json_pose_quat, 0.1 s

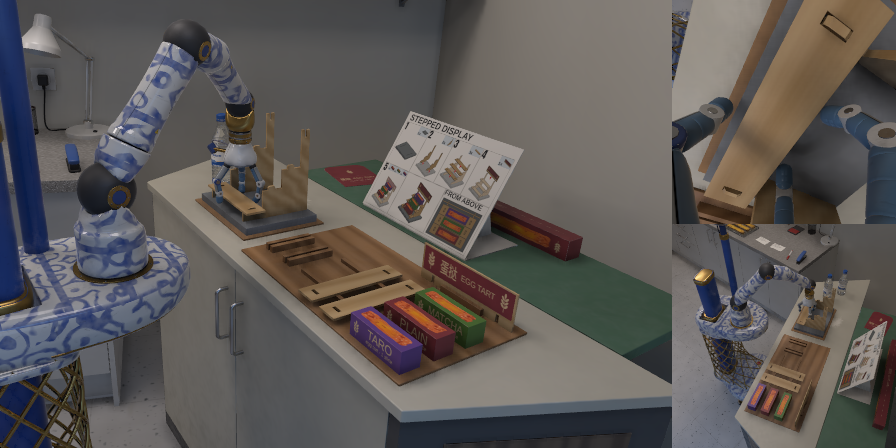R 467 228 60, 0 1 -100, 100 0 0, 85, tips 0 -60 147, 39 23 147, -39 23 147. Base. Camera -254 -1222 675, 54 75 -39, 82 -56 6
{"arm": {"position": [0.467, 0.228, 0.060], "rotation": [0.000, -0.708, -0.706, -0.003], "gripper": 0.085, "thumb": [0.000, -0.060, 0.147], "index": [0.039, 0.023, 0.147], "middle": [-0.039, 0.023, 0.147]}, "base": [0.000, 0.000, 0.000]}

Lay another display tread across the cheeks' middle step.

{"arm": {"position": [0.468, 0.228, 0.070], "gripper": 0.084, "middle": [-0.040, 0.023, 0.147]}}
